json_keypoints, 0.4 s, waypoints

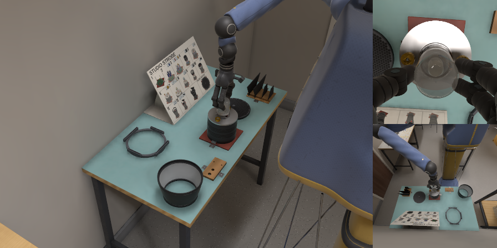R 575 -339 966, -1 1 -100, 0 100 1, 48, tips 0 -35 176, 15 35 178, -15 35 178. Base. Camera -36 996 2070, 40 -65 -65, -85 -52 0
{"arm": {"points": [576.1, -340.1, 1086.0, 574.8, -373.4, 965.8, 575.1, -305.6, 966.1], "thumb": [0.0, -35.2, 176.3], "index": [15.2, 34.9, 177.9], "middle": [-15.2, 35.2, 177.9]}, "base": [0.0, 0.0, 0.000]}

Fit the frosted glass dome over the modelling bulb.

{"arm": {"points": [575.9, -340.4, 1076.9, 574.8, -366.3, 956.8, 575.0, -313.1, 957.1], "thumb": [0.0, -10.8, 169.0], "index": [15.2, 14.6, 172.9], "middle": [-15.2, 14.8, 172.9]}, "base": [0.0, -0.1, 0.000]}
